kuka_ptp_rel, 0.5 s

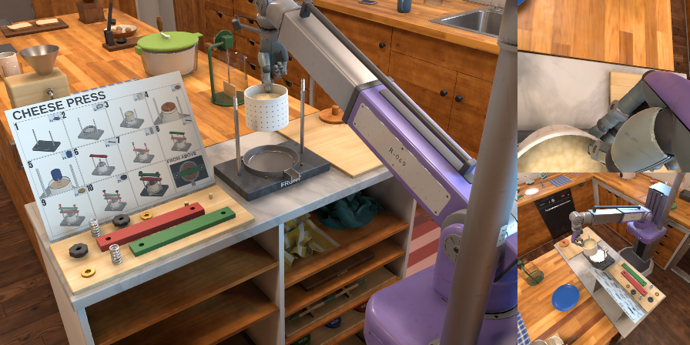R joints -3 113 253 -6 -105 32, 738 45 199, -40 23 -88, 75 -46 -47, 0, tips 15 41 122, 23 53 121, 6 53 123, -8 28 65, -17 31 56. Torso joints 562. Camera -383 698 698, 76 -42 -50, -50 -87 -3

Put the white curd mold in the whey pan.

PTP_REL {A1 -3.63, A2 -0.82, A3 -21.0, A4 2.50, A5 2.05, A6 -15.35}
SET_index({index_x 0.0, index_y 1.8, index_z 0.6})
SET_ring({ring_x 0.1, ring_y 1.0, ring_z -1.1})
